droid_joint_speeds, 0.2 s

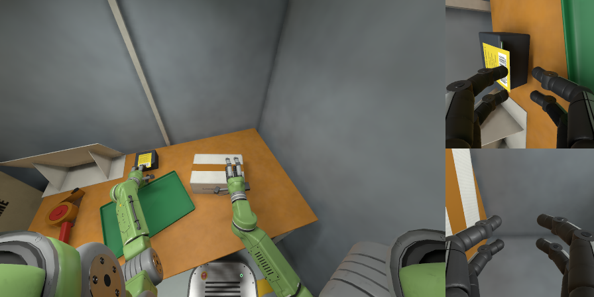R joints -35 -43 39 103 -59 -35 76, 508 -39 258, 99 13 -5, 5 -1 100, 44, tips 19 -30 146, 18 30 147, -18 30 147, -18 -31 147. L joints 34 -20 50 63 34 -51 -13, 573 454 87, 76 22 -62, -59 -16 -79, 30, tips 18 23 146, 18 -23 147, -18 -23 146, -18 23 147. Torso joints 744. Base. Head 0 48. Camera 110 0 809, 67 0 -74, 0 -100 0

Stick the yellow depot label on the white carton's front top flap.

[0.00, -0.04, 0.08, 0.01, 0.08, -0.02, -0.08, 0.64, 0.000, 0.000, 0.000, 0.000, 0.000, 0.000, 0.000, 0.000, 0.000, 0.000, 0.000, 0.000, -0.05, 0.43, -0.11, -0.41, -0.01, 0.09, -0.06, 0.76, 0.000, 0.000, 0.000, 0.000, 0.000, 0.000, 0.000, 0.000, 0.000, 0.000, 0.000, 0.000, -0.019, 0.000, 0.000, 0.00, 0.00, 0.00]
